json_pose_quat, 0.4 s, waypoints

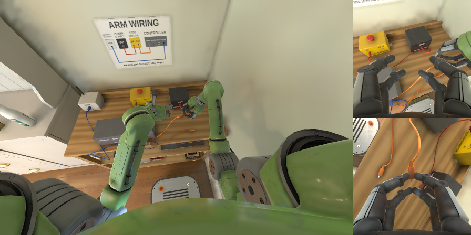R 499 -133 130, 23 33 -92, 77 51 38, 7, tips 18 -12 146, 18 11 147, -18 6 146, -18 -6 146. L 470 15 244, 69 -26 -67, -35 -94 0, 72, tips 18 44 146, 18 -44 147, -18 -22 147, -18 22 147. Base. Camera 100 -10 724, 53 -7 -84, -14 -99 0
{"right": {"position": [0.499, -0.133, 0.130], "rotation": [0.026, 0.450, 0.869, 0.203], "gripper": 0.007, "thumb": [0.018, -0.012, 0.146], "index": [0.018, 0.011, 0.147], "middle": [-0.018, 0.006, 0.146], "ring": [-0.018, -0.006, 0.146]}, "left": {"position": [0.470, 0.015, 0.244], "rotation": [0.071, 0.900, -0.160, 0.398], "gripper": 0.072, "thumb": [0.018, 0.044, 0.146], "index": [0.018, -0.044, 0.147], "middle": [-0.018, -0.022, 0.147], "ring": [-0.018, 0.022, 0.147]}, "base": [0.000, 0.000, 0.000]}

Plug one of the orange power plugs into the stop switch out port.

{"right": {"position": [0.529, -0.070, 0.163], "rotation": [0.069, 0.294, 0.863, 0.406], "gripper": 0.000, "thumb": [0.018, -0.006, 0.144], "index": [0.018, 0.003, 0.144], "middle": [-0.018, -0.001, 0.143], "ring": [-0.018, 0.001, 0.142]}, "left": {"position": [0.471, 0.015, 0.245], "rotation": [0.072, 0.900, -0.160, 0.399], "thumb": [0.018, 0.044, 0.147], "middle": [-0.018, -0.023, 0.147], "ring": [-0.018, 0.023, 0.147]}}
